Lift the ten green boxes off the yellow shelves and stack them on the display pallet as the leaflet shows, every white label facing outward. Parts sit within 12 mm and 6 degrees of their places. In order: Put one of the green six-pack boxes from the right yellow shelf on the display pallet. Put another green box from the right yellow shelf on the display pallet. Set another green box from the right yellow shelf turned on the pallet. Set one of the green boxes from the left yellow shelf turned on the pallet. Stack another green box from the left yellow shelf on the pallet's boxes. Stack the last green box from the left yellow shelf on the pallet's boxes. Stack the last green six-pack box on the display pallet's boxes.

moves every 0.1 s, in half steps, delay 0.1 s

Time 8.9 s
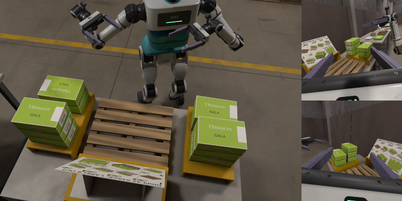C555 R451708488574507434433509426128e413774553 L535724495411507454454501589128e644772549

hold
R500494500 L500494500
R500480500e500480500 L500480500e499482499
R500466500e501466501 L500466500e500464503
R500460500e503460500 L500460500e501458504
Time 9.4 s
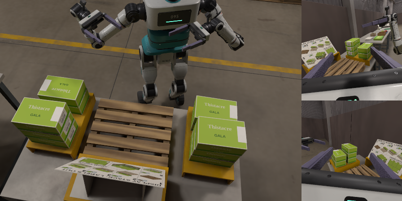C555 R451704488574507434433509426128e412772553 L535721495411507454454502589128e644770548

R500466500e503466500 L500466500e500464503
R500478500e501478501 L500478500e501476501
hold
R500500500 L500500500
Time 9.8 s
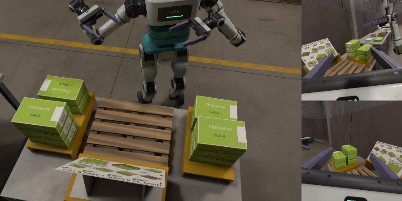C555 R451698488574507434433509426128e413765553 L535715495411507454454501589128e644762549

hold
hold
hold
R516506475506494495497 L508482500510500499497
R531514451513488491493 L517466501523500498493
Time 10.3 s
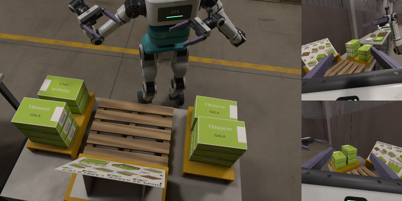C555 R451699487575507434434510426128e413765553 L535715495411507454454501589128e644762549

R542520436516484488500 L519462497531500496500
R545522430518484490488 L519462494536498495489
R544524429519484491500 L517468493534496493500
R544526432519484494496 L515476490533494492496
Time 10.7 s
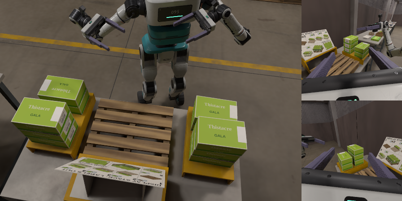C555 R460703473583509445444525421116e411762550 L540706494412520457453481586116e646751540

R542526433519486497500 L509484484535492491500
R539528436518490500496 L505490479533490489496
R537532440518492502500 L503500473532488488500
R537534443517492504495 L499508469532484488495
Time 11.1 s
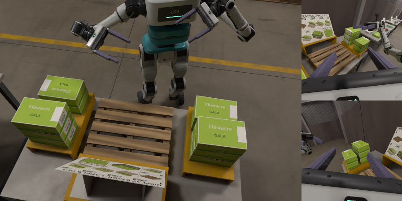C555 R470709459588515455453537420108e407752544 L542703491417538459446464576108e645737532

R534534445517494507500 L495514464531482486500
R528536448518496511496 L491520460528482486496
R524538452518498514500 L487526455526480487500
R521540454516500515500 L484532452526478487500
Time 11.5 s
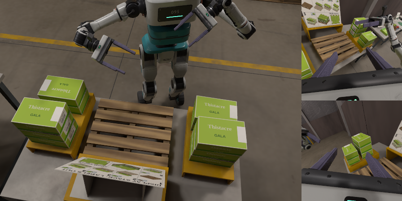C555 R477717448589526463455545423099e403739537 L540707482427555459433455558099e640725524

R518540457516502515500 L482536449525478489500
R515540460516502518500 L478538448523476487500
R511540464516504521500 L473544446522474489500
R506540468514506522500 L469546444520472490500
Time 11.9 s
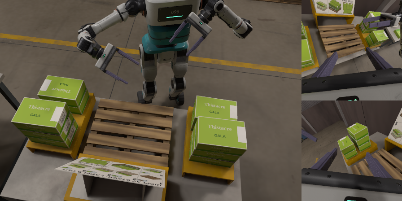C555 R481726439585541467449548429099e408736526 L535715471440570460420452536099e631718518

R502540472516508524500 L468548443520472490500
R497538476516510524500 L464550444520472490500
R493536480514512525500 L459554442518470490500
R488536484514512525500 L457556442516468491500
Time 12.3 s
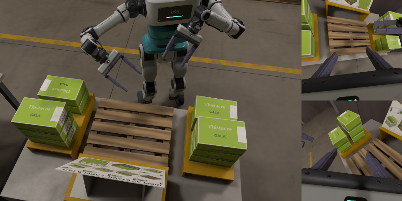C555 R481735433574559468436546438099e413734517 L528726459455580461411455510099e618714512

R484532488514514525500 L454556442515468492500
R481528490514516525500 L449558443514468495500
R479522495513516523500 L452552449512472495500
R482516498510512520500 L457544458510476496500
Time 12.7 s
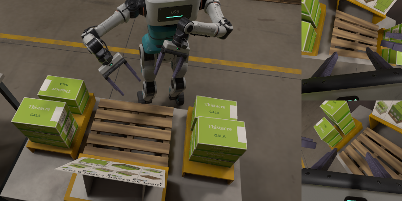C555 R478741430560574468424540449099e416731512 L519737448468587463409461487099e599711508

R489508499506508513500 L475526474504486499500
hold
hold
hold
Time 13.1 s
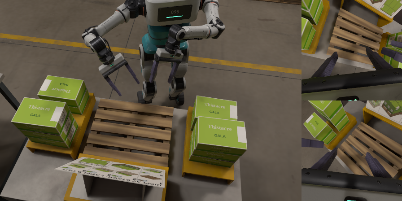C555 R475743430550581469417534456099e418729510 L514744442474589464410463475099e588710508

B500500499
B497500493
B493500482
B487500468
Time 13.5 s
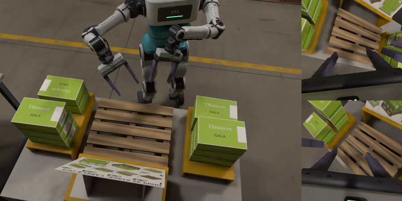C555 R473743431550581468416534457099e417729512 L512744443473589464410463476099e588710508

R496498504 L496498504 B482501455
L496498504 B478501444
R497500503 L497498503 B475501436
R499500501 B473502431
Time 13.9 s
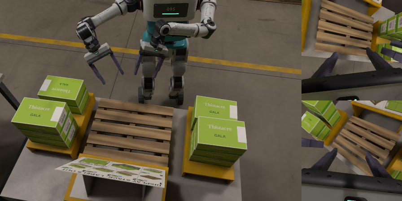C555 R450743450544581461411534470099e407729534 L490744456468589468408463490099e576710508

L499500501 B472502427
R501498501 B471502425
B472502427
B473502431
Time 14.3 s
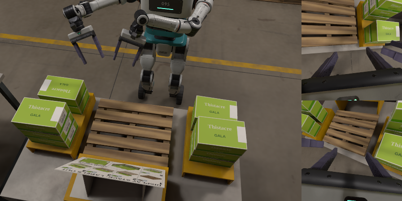C555 R420743484535581452407534490099e398729575 L460744481462589476408463510099e557710512

B476502438
B479501446
B483501457
R502502496 L500500497 B488500469
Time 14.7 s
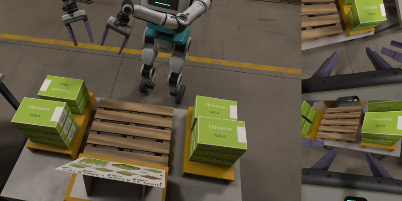C555 R403743516526580446406534507099e397729611 L442743505458589483411463527099e542710519

L502500496 B493500482
B500500492
R502500496 L502502496 B510500489
B523499475
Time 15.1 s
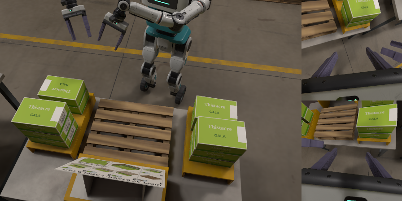C555 R399743524523580445407534512099e398729623 L437743511457589485412463531099e537710522

R496504498 L496504498 B536499459
R493504501 B547498447
L497502500 B555497438
L499500501 B560496432
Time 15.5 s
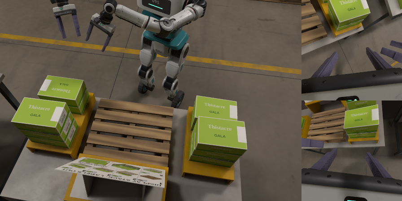C555 R379743528515581443409534524099e393729625 L416744510455589491417463542099e519710510

R499502501 B562496430
B561496431
R499500501 B557496435
B550497442
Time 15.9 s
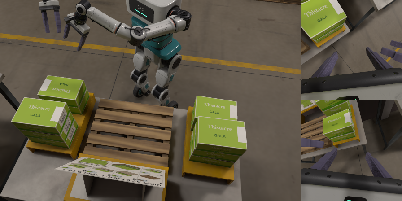C555 R350743539503581441416534542099e384729632 L382744514455589501428463559099e483710492

B540498453
R503498500 L503498500 B528499467
R504498499 B516500482
R504498499 L504498499 B507500497
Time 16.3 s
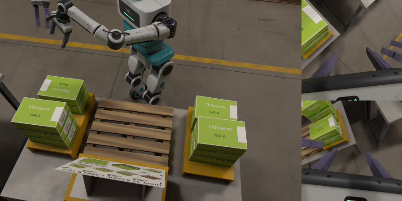C555 R333743549496581441422535553099e378729637 L362744521456589507436463568099e456710485

R503498497 L503498497 B507500511
B515500525
R499502496 L499502496 B526501538
R498504494 L496504493 B536502549
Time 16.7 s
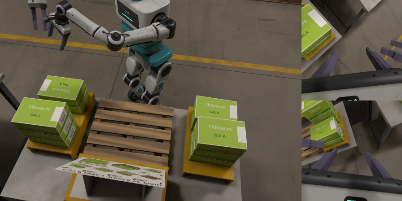C555 R331743539498580441420534549099e373729631 L361743512455589504433463565099e455710481

R499502493 B543502558
R500500494500498500500 L500500497 B548503566
L501500499500498500500 B550503572
B552503574
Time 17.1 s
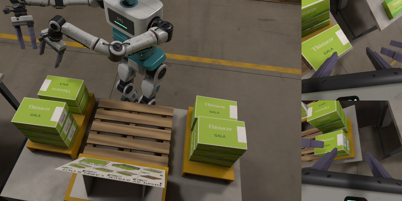C555 R326743495510580441412535533099e352729596 L361743474455589496422463551099e459710463

B552503574
B550504572
B547504567
B542503559
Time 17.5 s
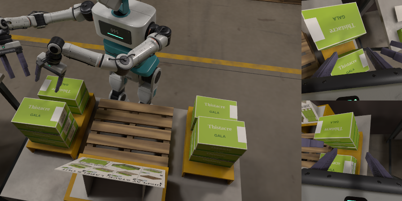C555 R332743443523581445407535512099e334729547 L370744430457589486413463532099e468710441

B535501549
R498498504 B526501538
B517501526
R500498506 L500498506 B508500513
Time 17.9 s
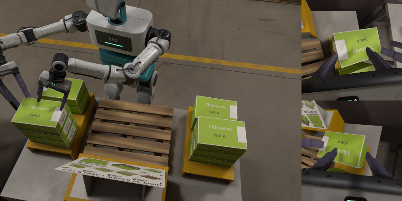C555 R341743411530581449406534499099e328729512 L381744404459589480409463519099e477710427

R498498507 L497498505500502500500
hold
R499500501500502500500
hold
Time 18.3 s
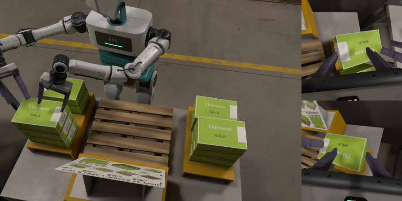C555 R341743410530580449406534498099e328729507 L381743403459589480409463519099e478710426

hold
hold
hold
hold
R501524486 L501524486
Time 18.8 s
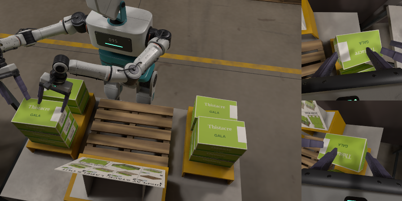C555 R342743410530581449406534499099e328729507 L381743403459589480409463519099e478710426

R501546475 L500546476
R503554479 L497554481
R509546492 L490544495
R518524500499498499500 L481522506500500503500
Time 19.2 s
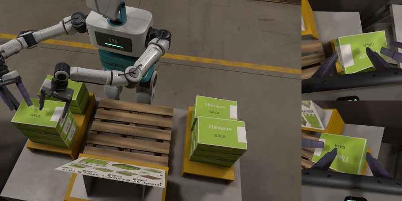C555 R342752406530581449406534499099e329731506 L381753399460589480409463519099e479714425

R528504499499498496500 L474504510501500504500
R533494498499496493500 L473494508501500507500
R538490498500494492500 L477486510502502509500
R550476496498494491496 L484474509501502510497
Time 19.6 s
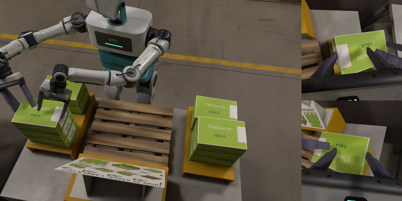C555 R345754406531580449407535499102e329733507 L378754400459589481409462518102e477716427

R563462489 L500460508499504511500
R590460484 L529456506
R617466478 L555464499
R635474474 L573472491
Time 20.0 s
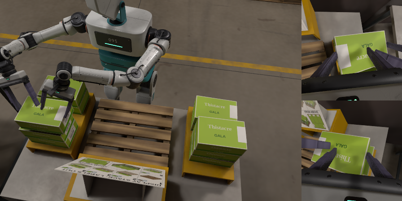C555 R354749405530581449406534500102e329732504 L386749398460589480409463518102e482714424

R640478474 L578476492
R643482477496492487506 L581480495
R641482478 L581482495501504513505
R641486478 L581484492
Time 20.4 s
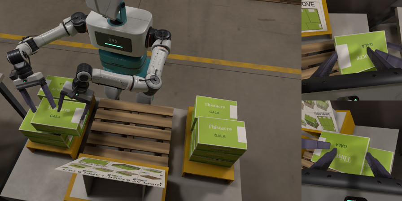C555 R373747400529581450406534500102e333732495 L406747394460589480409463518102e502717417

R643486477 L580486490
R644488479 L580486490
R643486480 L581488492
R643488480 L581488492
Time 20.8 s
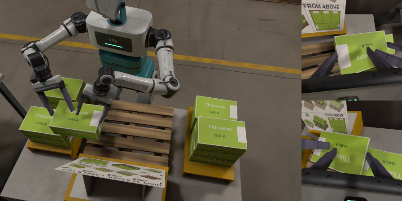C555 R399746395529581450406534500102e341731482 L432746389459589480409463518102e522720416

R643488480 L580488490
R643490480 L579492489
R641490481 L579492489
R641494481 L580494490
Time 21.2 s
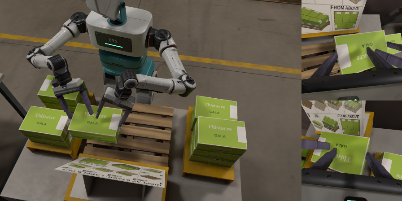C555 R422746391529582450406534500102e353729469 L455747384460589480409463518102e542722420

R641494481 L579496489
R643500483 L577502487
R641504484 L576508489
R638510484 L574516490
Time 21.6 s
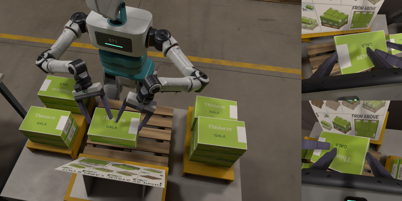C555 R445748386529582450406534500102e368727459 L478749380459589480409463518102e559724428

R637518485 L571522490
R634530488 L566532490
R630540489 L560542489
R620552490 L550556490
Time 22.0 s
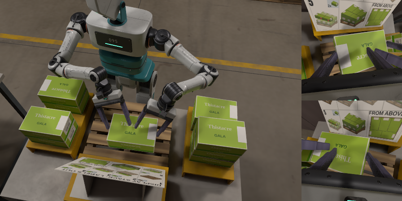C555 R464755382529581450406533500102e385728453 L497755377459589480409463518102e572726439

R608562492495492486500 L537568494
R589574498 L519582497
R574580501495494486500 L501588501501502513500
R559576503 L486584505
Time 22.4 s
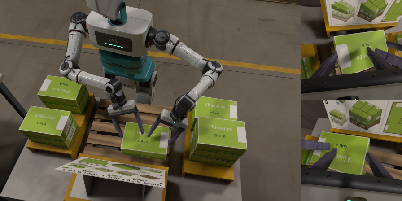C555 R480774379530581450406534499102e397734452 L513774373459589480409463519102e580728449

R549562507 L474570504
R543530510 L467536505
R539500508 L466506507
R538484506 L464490508501502513500
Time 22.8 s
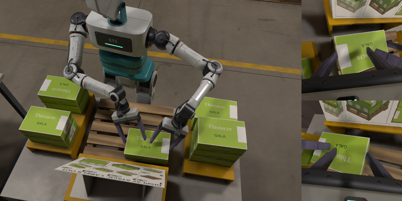C555 R482787379530581449406534499102e400742455 L515788373460589480409463518102e581730451

hold
hold
R539504508 L463504506
R539522511 L463520506
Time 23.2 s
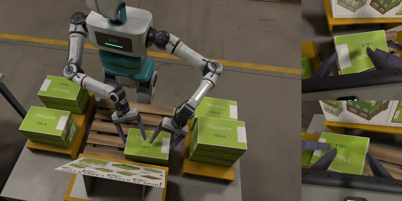C555 R482788379530581449406534499102e400742455 L515789373460589480409463518102e581730451

R538522509497494484500 L461526508
R536510508 L464518508
R524504506498496491500 L476510506501504510500
R510502502499498496500 L489504502500502506500
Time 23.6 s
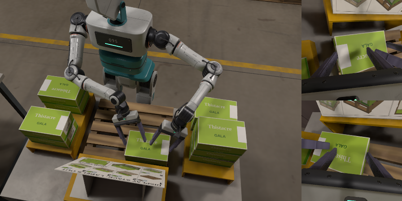C555 R482795379530581449406535500102e399746456 L515795373460589480409463518102e581732451

R497502500500498497500 L497502500500502503500
R489502499499498499500 L506500498500502500500
R489502499500500500500 L507500499500500500510
R493502498
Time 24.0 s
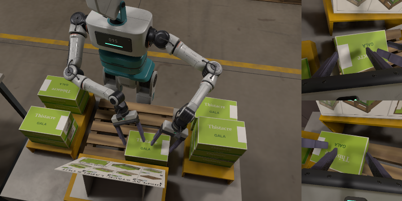C555 R480795380530581449406534499098e398746456 L516795373460589480409463519098e581732451

L501500501
hold
L500500500500500500490
hold
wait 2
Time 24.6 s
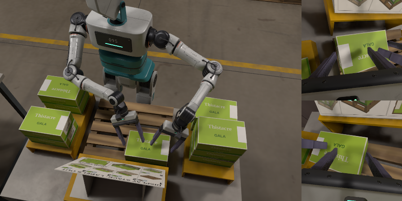C555 R480796379530581449406535499098e398746456 L516796373460589480409463519108e581732452

hold
R499476501 L500476500
R497448503 L497450503
R487424509 L487426509
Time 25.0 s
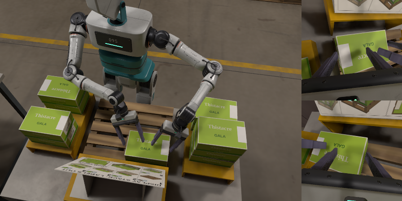C555 R480794379530581449406535499098e397745456 L516794373460589480409463519098e581731452

R475416517501500501503 L475414517
R455418527504502502500 L456418529501502501497
R438428539504502502505 L440428540501502504500
R425442548504500502500e431488510 L428442548
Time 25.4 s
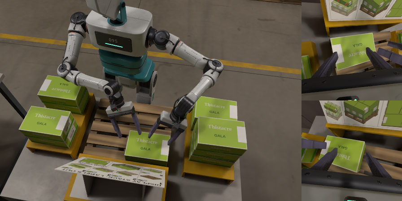C555 R474777383530581450406534500098e391738454 L511777377459589480409463519098e581728451

R419454553507500502500 L421454552501502504500
R415466555507502502500 L416466553501502504495
R412474554507502502504 L415472555501502504496
R409482557507502502500 L412480557
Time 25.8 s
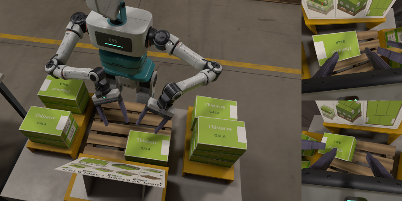C555 R460766393529583452406533501103e375736458 L496767386457588480410460520093e579728447

R407488558507502502503 L410484559503502503500
R407492558508502503500 L412490560501502504500e458510459
R407496558508502503500 L412492557501502504497e454508458
R410498559507500502500 L412494557501502504500
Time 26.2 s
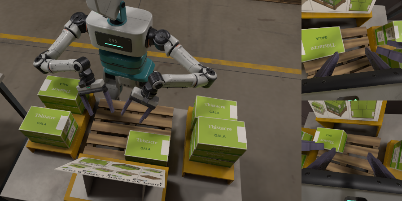C555 R438762407527585455405532504110e358736467 L475763401455587481411458520091e571731438

R407500558507500502505 L410496559501502504500
R407502558508502503500 L410500559501502504500
R407502558508502503500 L410500559501502504496
R407502558507502502500 L410500559501502504500
